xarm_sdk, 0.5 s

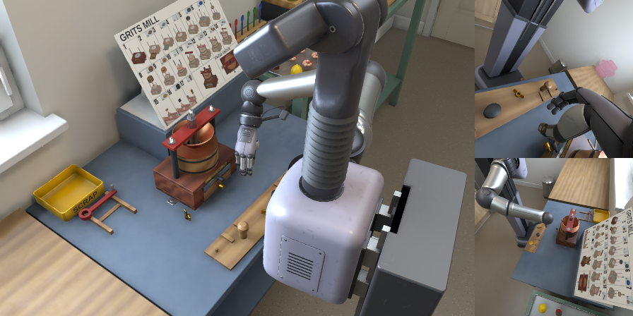R 321 -339 887, -3 -2 -100, -15 99 -2, 26, tips 13 20 104, 20 59 105, 5 60 105, -9 34 55. Base. Camera -55 506 1795, 32 -65 -69, -90 -44 -1
arm.set_servo_cartesian([321.2, -339.1, 887.1, -179.0, -1.7, -171.6])
arm.set_gripper_position(277)
arm.move_thumb(12.7, 20.3, 104.1)
arm.move_index(19.6, 58.8, 105.1)
arm.move_middle(5.3, 59.5, 104.8)
arm.move_ring(-8.6, 33.6, 55.3)
base.move(0.0, 0.0, 0.0)

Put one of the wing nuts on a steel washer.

arm.set_servo_cartesian([245.5, -298.0, 809.1, -179.4, 0.0, -162.8])
arm.set_gripper_position(276)
arm.move_thumb(12.7, 20.0, 104.3)
arm.move_index(19.6, 59.0, 105.4)
arm.move_middle(5.2, 58.4, 105.1)
arm.move_ring(-7.9, 33.7, 55.1)
